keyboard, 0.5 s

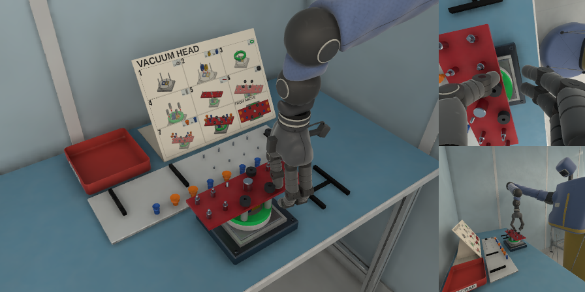R 142 609 606, 1 100 0, 32 0 -95, 32, tips 0 -31 178, 15 24 178, -15 24 178. Base. Camera 755, 0 63 78, 100 0 0

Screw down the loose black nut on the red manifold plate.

> a38 s12 x7 thumb 0 3 -1
